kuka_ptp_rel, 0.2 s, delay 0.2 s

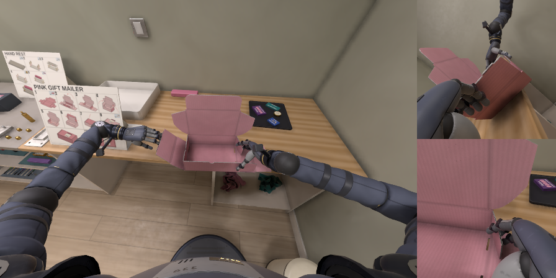R joints 40 61 -67 124 22 -45 98, 485 -137 852, 12 58 -81, 99 -16 3, 96, tips 15 -15 121, 24 108 122, 2 117 120, -12 106 121, -28 104 102. L joints 40 46 -37 65 128 -84 -102, 538 250 862, 12 -58 -81, 13 82 -56, 64, tips 15 -7 125, 21 -86 125, 4 -86 125, -13 -87 122, -27 -89 109. Torso joints 665. Base. Head 0 49. Camera 127 0 1374, 66 0 -75, 0 -100 0

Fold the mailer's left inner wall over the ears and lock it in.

R: PTP_REL {A1 0.01, A2 0.01, A3 -0.01, A4 -0.05, A5 0.05, A6 0.05, A7 -0.03}
L: PTP_REL {A1 -1.02, A2 -3.87, A3 1.76, A4 -1.11, A5 3.44, A6 -1.12, A7 -0.42}
L: GRIP(64.2)
